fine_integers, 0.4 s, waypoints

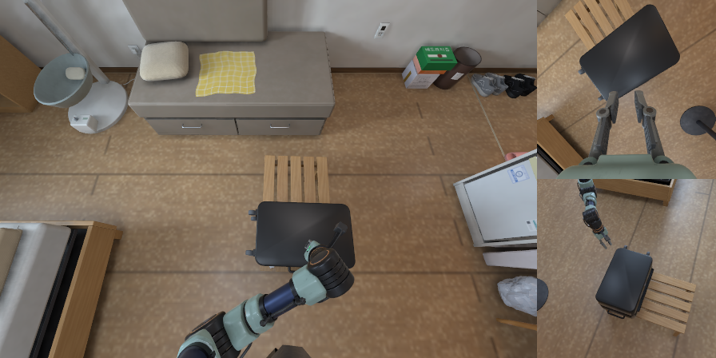R 372 -26 911, 23 14 -96, 27 -96 -7, 26. Base. Camera 237 42 1609, 24 27 -93, 75 -66 0
37222,-2650,91071,-29859,-4010,-3828,2630,0,0,0

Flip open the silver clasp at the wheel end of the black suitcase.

28841,-1790,88494,-27868,-6914,-6621,0,-10,6,-1
